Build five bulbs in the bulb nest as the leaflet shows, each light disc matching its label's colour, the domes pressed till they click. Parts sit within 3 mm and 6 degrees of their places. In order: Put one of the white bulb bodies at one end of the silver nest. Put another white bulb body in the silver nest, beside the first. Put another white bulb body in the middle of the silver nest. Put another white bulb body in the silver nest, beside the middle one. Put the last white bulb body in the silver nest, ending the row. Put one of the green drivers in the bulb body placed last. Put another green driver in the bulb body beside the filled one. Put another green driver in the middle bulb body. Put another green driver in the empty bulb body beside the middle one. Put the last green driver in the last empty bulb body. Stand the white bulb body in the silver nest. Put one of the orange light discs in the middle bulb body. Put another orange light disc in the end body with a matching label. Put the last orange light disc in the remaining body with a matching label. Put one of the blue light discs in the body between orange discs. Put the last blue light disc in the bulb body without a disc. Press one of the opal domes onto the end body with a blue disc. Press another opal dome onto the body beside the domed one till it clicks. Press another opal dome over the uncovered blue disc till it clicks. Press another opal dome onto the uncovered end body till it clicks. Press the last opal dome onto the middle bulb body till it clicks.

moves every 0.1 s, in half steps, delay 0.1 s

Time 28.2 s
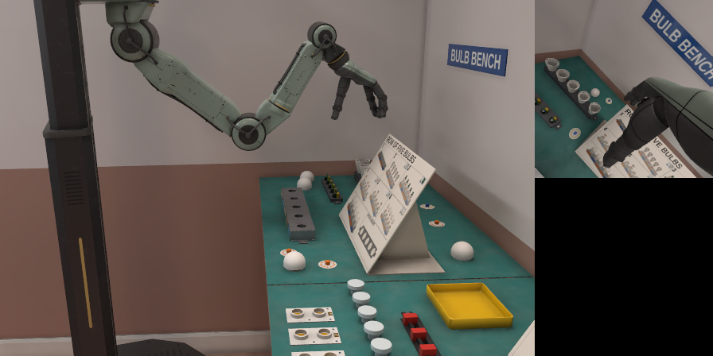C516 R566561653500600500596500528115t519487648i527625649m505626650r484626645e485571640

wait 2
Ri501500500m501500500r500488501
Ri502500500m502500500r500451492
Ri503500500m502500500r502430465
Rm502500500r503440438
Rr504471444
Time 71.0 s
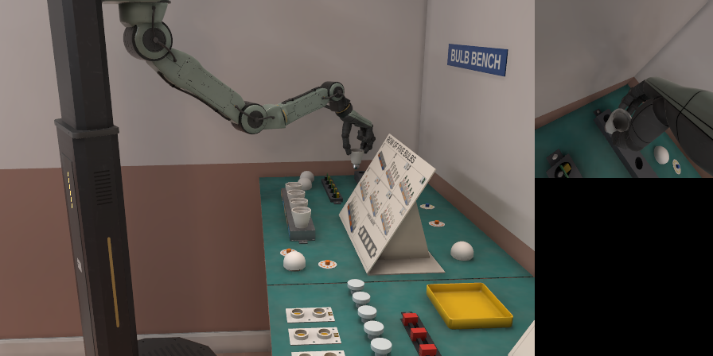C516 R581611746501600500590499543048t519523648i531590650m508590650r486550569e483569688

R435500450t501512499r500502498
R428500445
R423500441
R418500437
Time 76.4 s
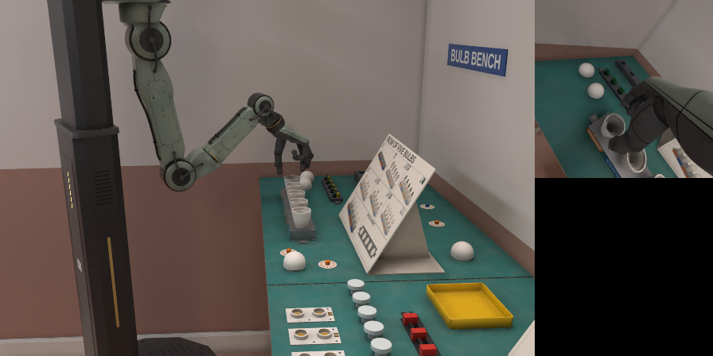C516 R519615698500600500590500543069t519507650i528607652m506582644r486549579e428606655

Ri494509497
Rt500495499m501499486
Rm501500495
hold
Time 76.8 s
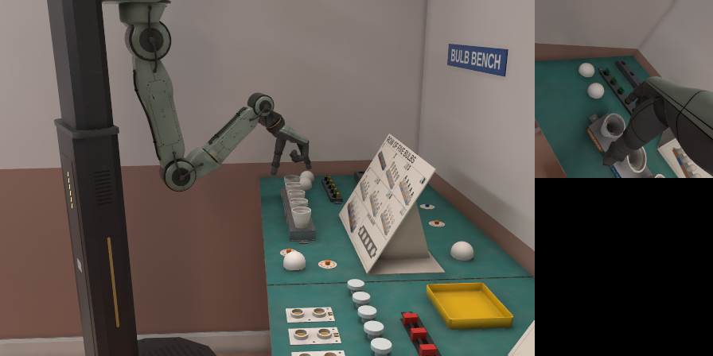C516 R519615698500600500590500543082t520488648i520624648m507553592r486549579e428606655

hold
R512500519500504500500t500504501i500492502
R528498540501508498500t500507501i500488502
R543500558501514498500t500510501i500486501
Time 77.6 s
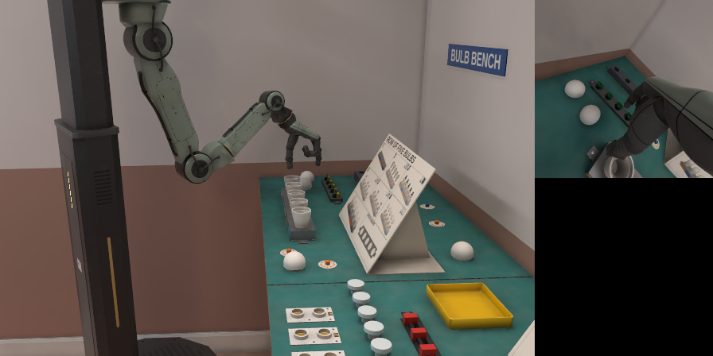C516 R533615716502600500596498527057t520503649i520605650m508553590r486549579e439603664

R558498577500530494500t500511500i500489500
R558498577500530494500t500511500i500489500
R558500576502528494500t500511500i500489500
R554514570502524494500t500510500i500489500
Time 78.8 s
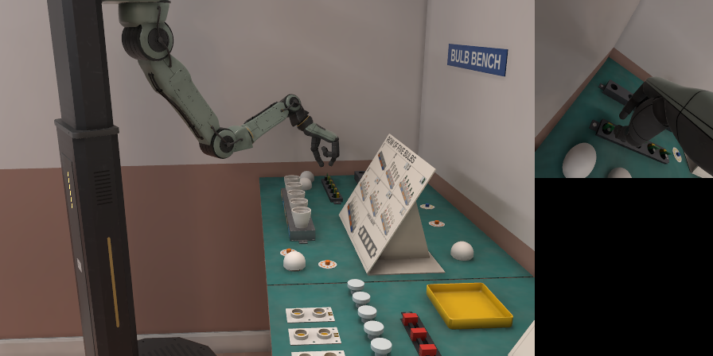C516 R555623744508600499599492491002t520539647i522567648m508553588r486549579e457589688

Rt501509498i501494498m500500499r500500498
R500502500t500499501i499504500m500500501r501500500
R501514503t500502500i500499500m499500500
R504528508t499494502i498509502m500500501r500500502
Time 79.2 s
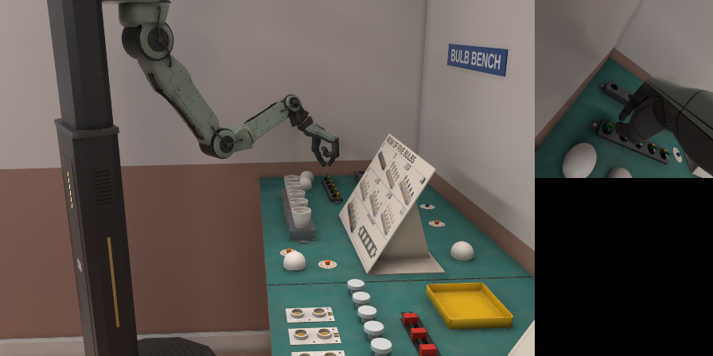C516 R555624745508600500599492491000t520542647i522569648m508552589r487548579e457589688

R502536505i499505501
R501534503
R500526500
R500518500
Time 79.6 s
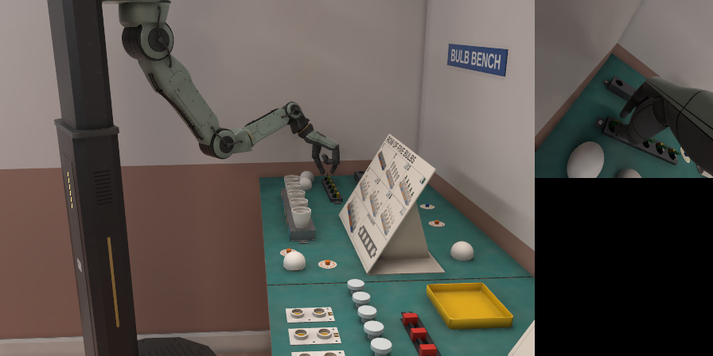C516 R555631746508600499599492491007t519538648i521575650m508553589r486549580e457589688

hold
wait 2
Rt500503500i500498500
Rt500505500i500496500
hold
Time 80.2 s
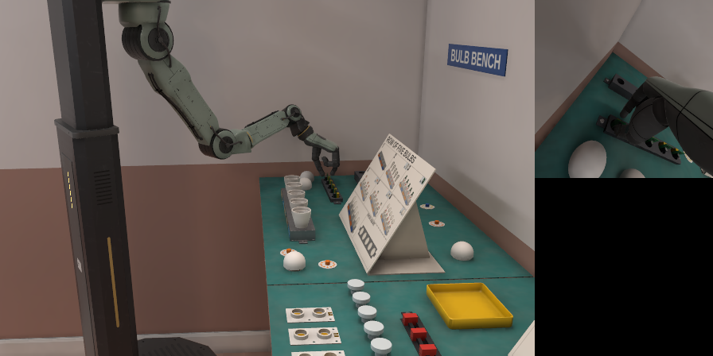C516 R555633745508600500599492491007t519538648i521575650m508553589r486549580e457590687

Rt500504500i500496500
Rt500504500i501496500
Ri501496500
Rt500504500i501496500
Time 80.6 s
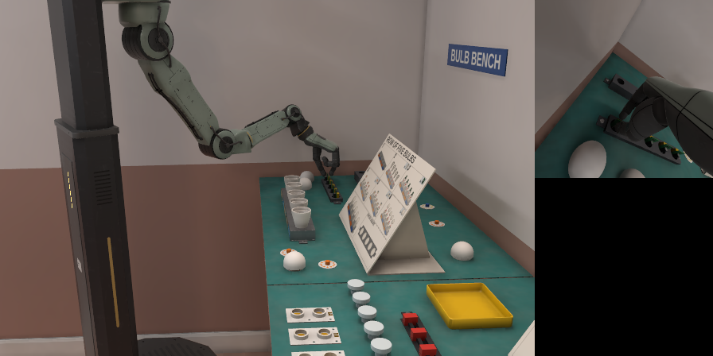C516 R555633745508600500599492491000t520543649i521570650m508553589r486549580e457590687

Rt500504500i500496500
Rt500504500i500496500
Rt500504500i500496500
Rt500502499i500497499r500500499
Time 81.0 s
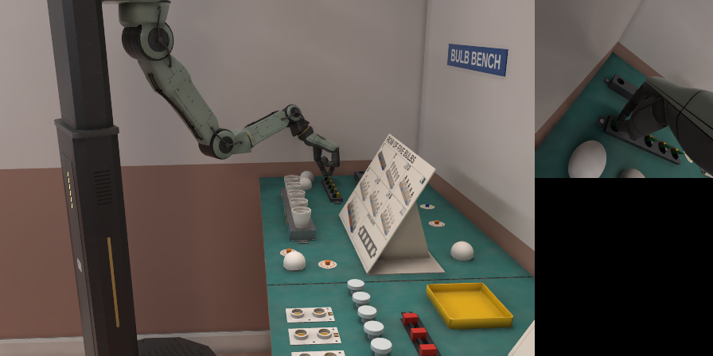C516 R555633745508600500599492491000t520547649i522566650m508553589r486549580e457590687

Rt500506497i501494497m500500497r500500497
Rt501509496i502491496m500500496r500500496
hold
Rm500500496r500500497
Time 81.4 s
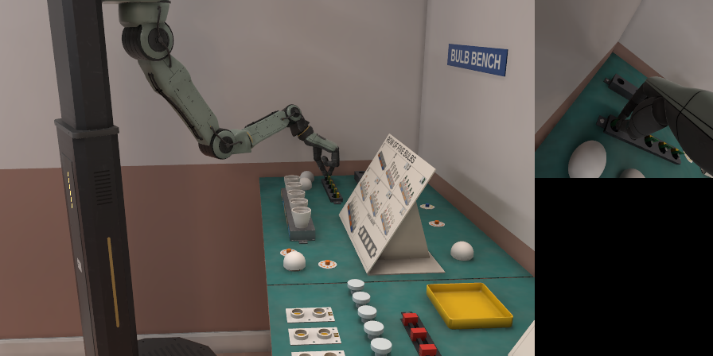C516 R555633745508600500599492491000t520548648i522564650m508553587r486549577e457590687

Rm500500496r500500497
Rm500500496r500500497
Rm500500496r500501497
Rm500500496r500501497
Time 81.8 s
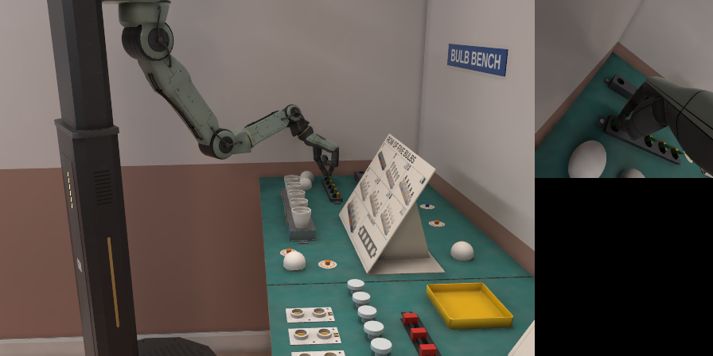C516 R555633745508600500599492491000t520549648i523564650m508553582r486549574e457590687

R500492500
R500478500m500500497r500501497
R494466492
R483458477m500501498r500501497
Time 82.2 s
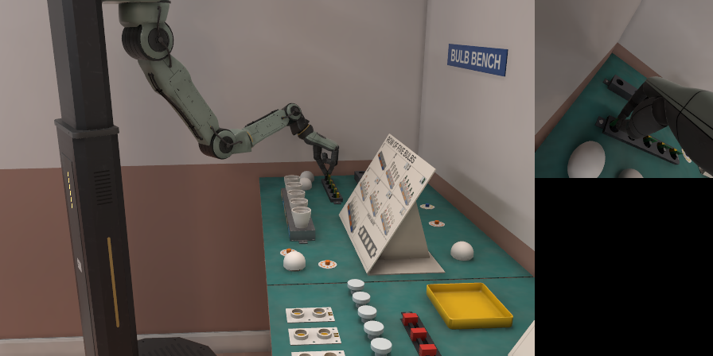C516 R555630746508600500599492491000t520549648i523564650m508553578r486550570e457589688

R468460459
R454466439
R445474428
R442476424
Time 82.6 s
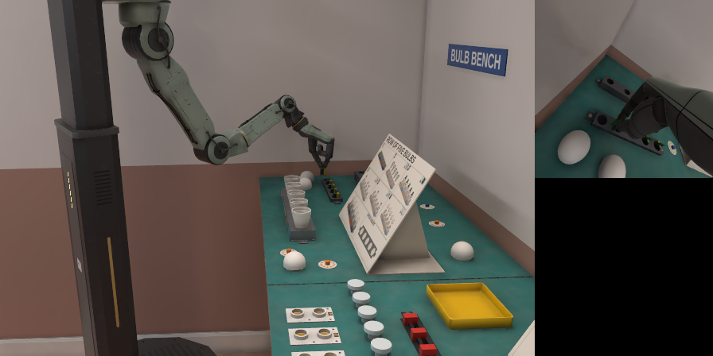C516 R549622737508600500599492491000t520549648i523564650m508554576r486551567e451594682

R444476425
R444476425
R442474423
R442474423
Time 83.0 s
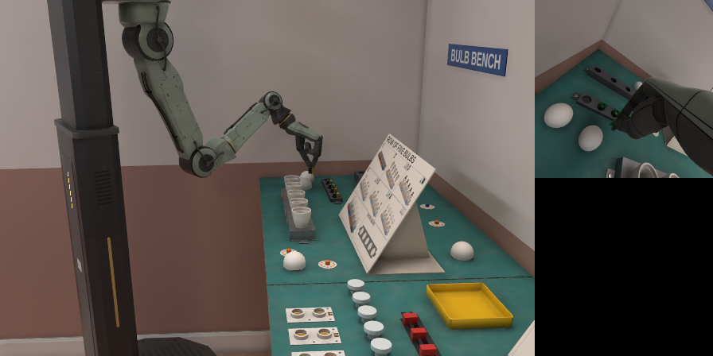C516 R536616720509600500599491491000t520549648i523564650m508554576r486551567e441601671

R444476425
R445476428
R454488439
R470508460
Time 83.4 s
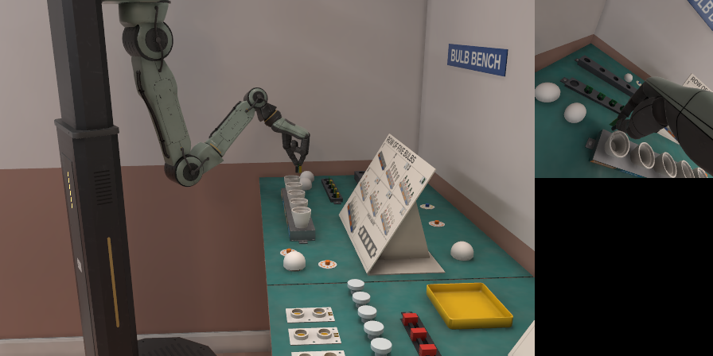C516 R523610704509600500599491491000t520549648i523564650m508554576r486551567e430605661

R486516480
R496510494497502501500
hold
hold
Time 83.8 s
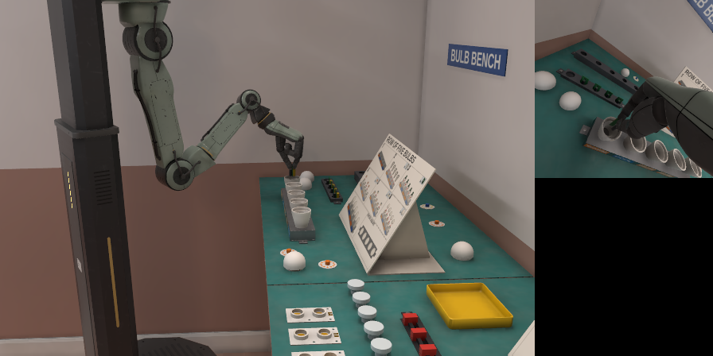C516 R519612698508600499599492490000t520549648i523564650m508554576r486551567e425606657

hold
R500518500499500502500
R500538500
R500544500501500503500
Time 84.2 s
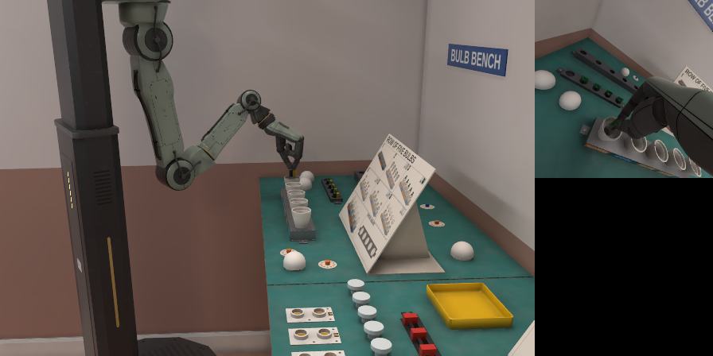C516 R519614698507600499599492490000t520549648i523564650m508554576r486551567e425606657

R498540499501500503500
R501532498501500503500
R501522498t502508498r500501500
R500510500
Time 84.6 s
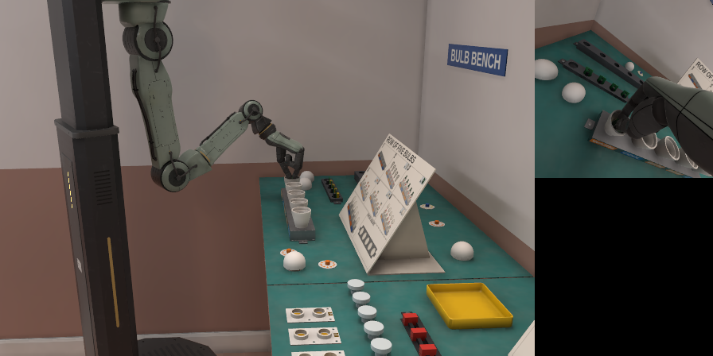C516 R519622698505600499599495490000t520549648i523564650m508554576r486551567e422607655

hold
hold
hold
Rt501504499i500496499
Rt500500499i500499500
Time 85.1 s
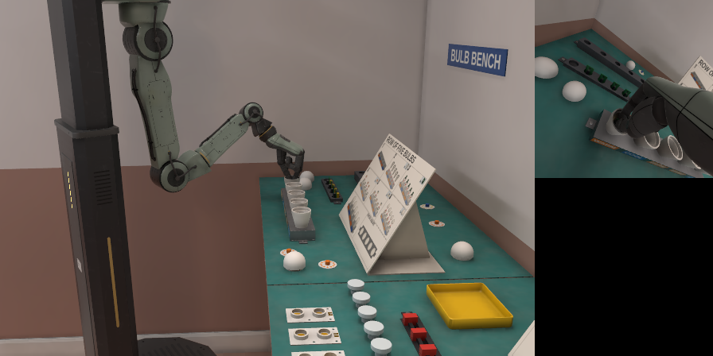C516 R519624698505600500599495490000t520549648i523564650m508554576r486552567e422607655

Rt500499500i500501500
hold
Rt500499500i500501499
Ri500502500
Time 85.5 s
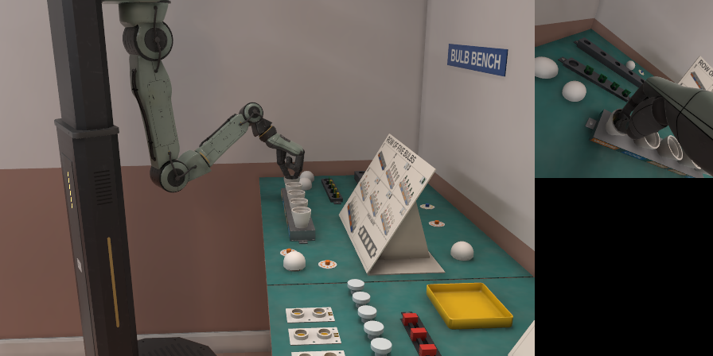C516 R519624698505600500599495490000t520547648i523565650m508554576r486552567e422607654

Rt500496500i499504500
Rt500495500i499505500
R500502500
Rt501495501i500505501
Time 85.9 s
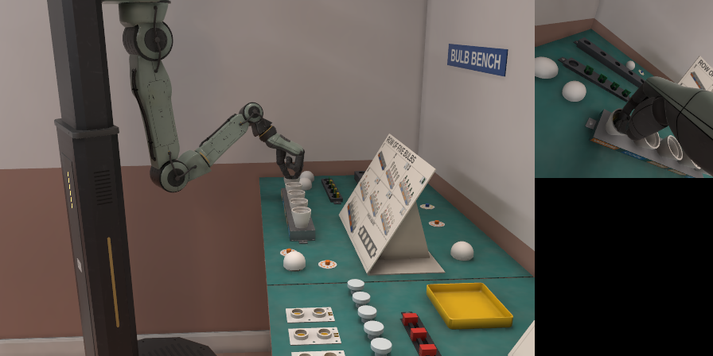C516 R519624698505600500599495490000t520547647i522567649m508554576r486552567e422607655

Rt501494502
Rt500495502i499507502m499499514r500497512
R500502500t499498501i499504501m500499512r500497511
Rm500499508r500498507
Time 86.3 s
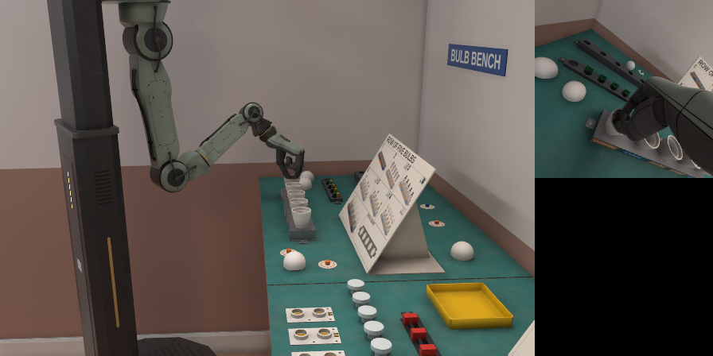C516 R519624698505600500599495490000t521546647i523567648m508553579r487551570e422607654

Ri499503501
R500492500t499497501m500500499
R500474500t499494501i499505501m500500501r500500501
R505460504t499492501i499506501m500500502r500500503
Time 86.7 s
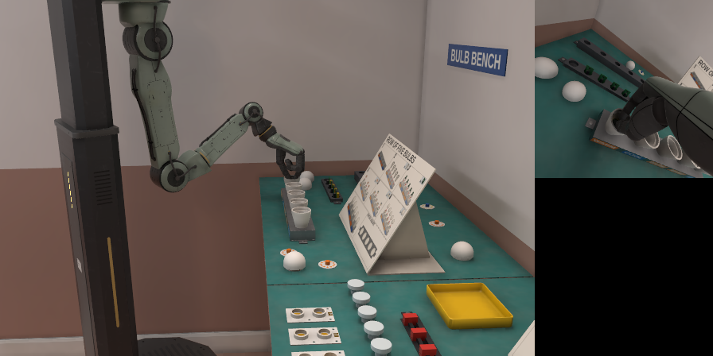C516 R519623698505600500599495490000t520546648i522569649m508552587r487549577e422607655

R512456513m500500503
R530468530t500496500
R554492551
R570508565i500501500
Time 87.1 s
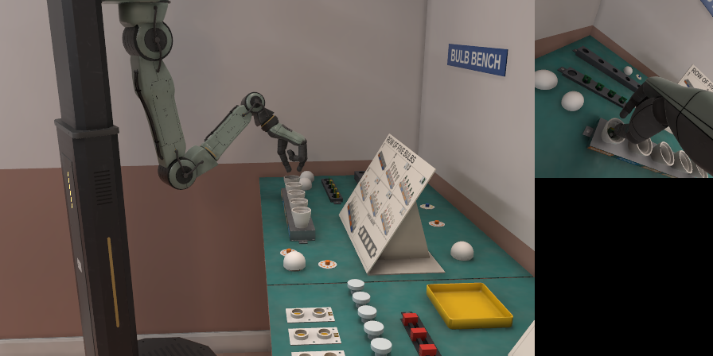C516 R522615701505600500599495490006t519538649i521574650m508552590r486549580e429606659

R575512571499500497500
R573510570
R574510568501498496500
R574510568
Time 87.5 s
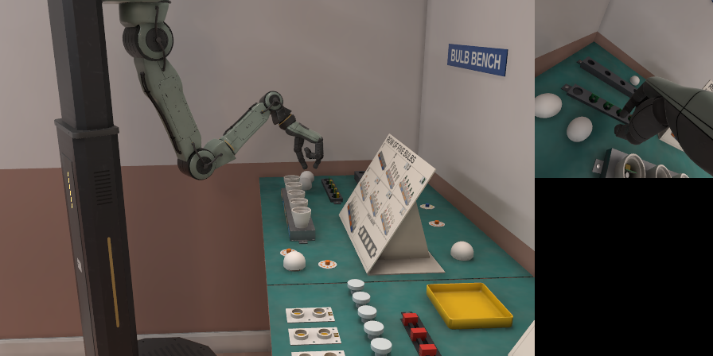C516 R538617716505600498599495490007t519538648i521575650m508552590r486549580e443601670

R572512568501500496500
R559516557
R536526536
R517524517
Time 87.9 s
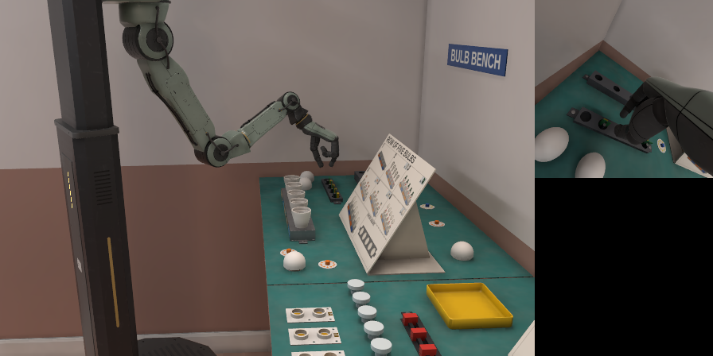C516 R553620730506600498599494490007t519537648i521575650m508552590r486549580e455593680

R505512504
hold
hold
R500516500
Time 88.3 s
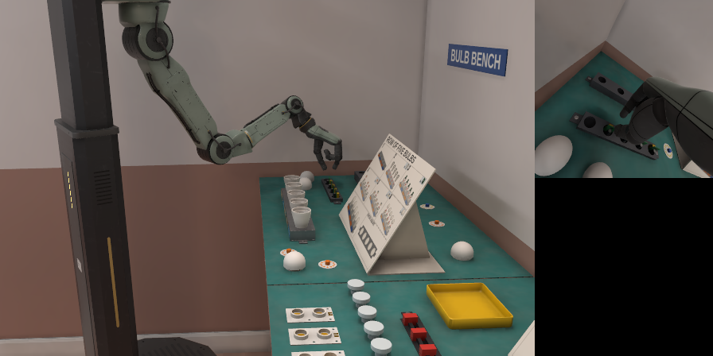C516 R556623732507600499599493490007t519537648i521575650m508552590r486549580e456593681

R501530498
R499536497501498498500
R499534497
R500528500
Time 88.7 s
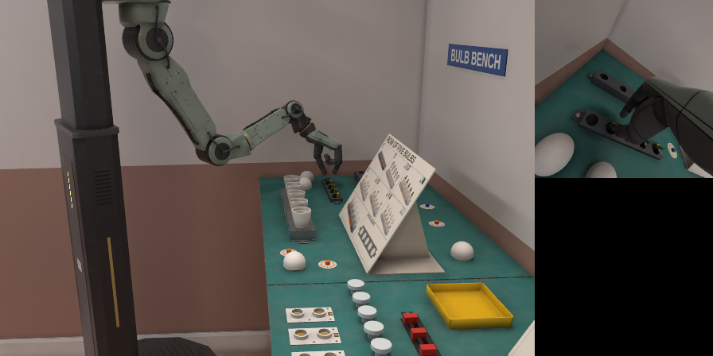C516 R556628732508600499599492491007t519537648i521575650m508552590r486549580e454594680

R500518500
hold
R500502500
hold
